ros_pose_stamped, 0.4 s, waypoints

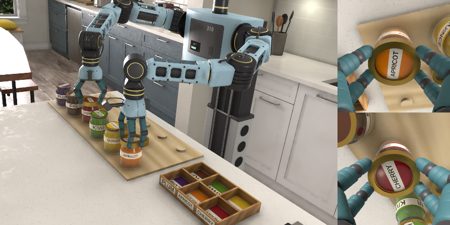R 560 -111 101, 0 0 -100, -88 47 0, 52, tips 18 -34 131, 19 34 131, -19 35 131, -19 -34 131. L 587 235 100, 0 0 -100, -21 -98 0, 51, tips 19 34 130, 19 -33 131, -19 -34 131, -19 35 131. Base. Camera 1081 1022 576, -58 -72 -38, -80 59 9
right_pose: {position: {x: 0.5601, y: -0.1107, z: 0.1008}, orientation: {x: -0.513, y: 0.858, z: 0.002, w: 0.001}}
right_gripper: {position: 0.0521}
right_thumb: {thumb_x: 0.0185, thumb_y: -0.0343, thumb_z: 0.1308}
right_index: {index_x: 0.0186, index_y: 0.0340, index_z: 0.1310}
right_middle: {middle_x: -0.0186, middle_y: 0.0351, middle_z: 0.1311}
right_ring: {ring_x: -0.0186, ring_y: -0.0344, ring_z: 0.1311}
left_pose: {position: {x: 0.5870, y: 0.2353, z: 0.1000}, orientation: {x: 0.994, y: -0.107, z: 0.000, w: 0.001}}
left_gripper: {position: 0.0510}
left_thumb: {thumb_x: 0.0190, thumb_y: 0.0343, thumb_z: 0.1305}
left_index: {index_x: 0.0186, index_y: -0.0329, index_z: 0.1309}
left_middle: {middle_x: -0.0186, middle_y: -0.0343, middle_z: 0.1311}
left_ring: {ring_x: -0.0186, ring_y: 0.0354, ring_z: 0.1308}
base: {forward: 0.0000, left: 0.0000, turn_left: 0.000}

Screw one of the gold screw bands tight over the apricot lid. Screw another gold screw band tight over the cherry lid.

right_pose: {position: {x: 0.5601, y: -0.1100, z: 0.0989}, orientation: {x: -0.017, y: 1.000, z: 0.001, w: 0.001}}
right_gripper: {position: 0.0368}
right_thumb: {thumb_x: 0.0190, thumb_y: -0.0260, thumb_z: 0.1296}
right_index: {index_x: 0.0186, index_y: 0.0199, index_z: 0.1289}
right_middle: {middle_x: -0.0186, middle_y: 0.0200, middle_z: 0.1290}
right_ring: {ring_x: -0.0186, ring_y: -0.0205, ring_z: 0.1291}
left_pose: {position: {x: 0.5873, y: 0.2348, z: 0.0969}, orientation: {x: 0.807, y: -0.591, z: -0.001, w: 0.000}}
left_gripper: {position: 0.0363}
left_thumb: {thumb_x: 0.0181, thumb_y: 0.0261, thumb_z: 0.1295}
left_index: {index_x: 0.0186, index_y: -0.0180, index_z: 0.1287}
left_middle: {middle_x: -0.0186, middle_y: -0.0215, middle_z: 0.1291}
left_ring: {ring_x: -0.0186, ring_y: 0.0213, ring_z: 0.1288}
